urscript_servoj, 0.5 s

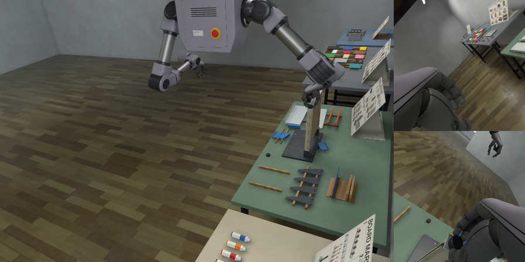R joints -17 48 102 83 -75 -85, 299 -399 342, 0 -1 -100, 8 100 -1, 21, tips 15 29 124, 22 65 125, 5 65 125, -11 40 66, -27 38 59. L joints -32 10 132 1 -49 1, 350 306 435, 26 10 -96, -96 12 -24, 25, tips 15 -27 124, 22 -67 125, 5 -66 125, -11 -40 66, -27 -38 59. Torso joints 782. Base. Camera -1293 -675 1095, 73 47 -49, 49 -87 -10
servoj([-0.2987, 0.8383, 1.7802, 1.4470, -1.3043, -1.4770]) # right
rq_move(200) # right
set_thumb([0.015, 0.029, 0.124]) # right
set_index([0.022, 0.065, 0.125]) # right
set_middle([0.005, 0.065, 0.125]) # right
set_ring([-0.011, 0.040, 0.066]) # right
set_little([-0.027, 0.038, 0.059]) # right
servoj([-0.5543, 0.1742, 2.3019, 0.0103, -0.8470, 0.0094]) # left
rq_move(190) # left
set_thumb([0.015, -0.027, 0.124]) # left
set_index([0.022, -0.067, 0.125]) # left
set_middle([0.005, -0.066, 0.125]) # left
set_ring([-0.011, -0.040, 0.066]) # left
set_little([-0.027, -0.038, 0.059]) # left
set_torso([0.782])
set_base([0.000, 0.000, 0.0000])

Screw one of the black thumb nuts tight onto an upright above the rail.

servoj([-0.6442, 0.8520, 1.9975, 0.9014, -0.6217, -0.3458]) # right
rq_move(249) # right
set_thumb([0.017, 0.046, 0.119]) # right
set_index([0.021, 0.055, 0.123]) # right
set_middle([0.005, 0.055, 0.122]) # right
set_ring([-0.011, 0.040, 0.061]) # right
set_little([-0.027, 0.038, 0.056]) # right
servoj([-0.5551, 0.1775, 2.3024, 0.0113, -0.8470, 0.0119]) # left
rq_move(189) # left
set_base([0.000, 0.000, -0.0001])
